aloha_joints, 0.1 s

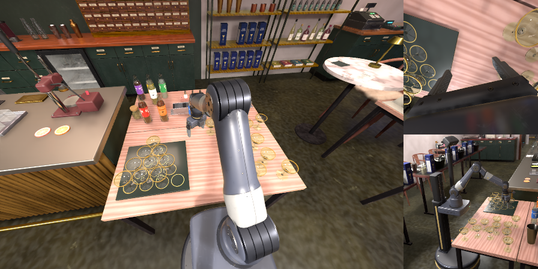R joints -10 48 70 3 58 -27, 600 107 168, 6 6 -100, 58 -81 -1, 98. Torso joints 545. Base. Head -7 48. Camera 20 144 777, 66 -8 -74, -12 -99 0
[-0.174, 0.839, 1.216, 0.056, 1.017, -0.475, 0.89, 0.545, 0.000, 0.000, 0.000, -0.123, 0.837]

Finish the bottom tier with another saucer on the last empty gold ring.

[-0.099, 0.917, 1.078, 0.066, 1.063, -0.561, 0.89, 0.545, 0.000, 0.000, 0.000, -0.123, 0.837]
